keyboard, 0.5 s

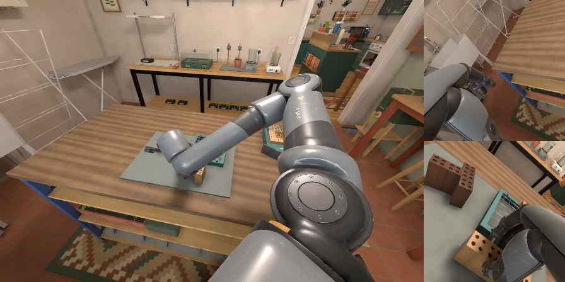R -98 470 420, -1 100 1, 22 0 98, 23, tips 17 29 123, 25 68 124, 6 68 124, -13 40 63. L -520 234 99, -1 100 0, 67 0 -74, 96, tips 17 13 122, 29 -106 123, 6 -107 125, -18 -107 121. Base. Head -42 40. Camera 541, 1 64 77, 100 -1 0

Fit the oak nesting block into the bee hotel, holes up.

R> r14 x15 thumb -1 -6 4 index 0 3 1 middle 0 2 1 ring 0 0 -3
